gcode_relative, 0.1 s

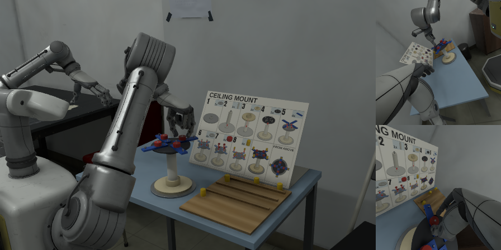R 591 14 191, 0 0 -100, 39 -92 0, 16, tips 15 28 134, 17 72 135, 7 49 68, -11 46 61. L 509 449 235, 0 -1 -100, -36 93 0, 104, tips 6 35 118, 25 -136 118, 7 -137 118, -12 -138 114. Base. Camera -252 -830 611, 68 66 -31, 68 -73 -5

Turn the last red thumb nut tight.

T1 G91 G1 X0.4 Y0.1 Z-0.7 A0.0 B-0.1 C11.6 S16.2
T1 M100 (middle) 0.0 -0.2 2.7
T1 M100 (ring) 0.0 -0.4 1.7
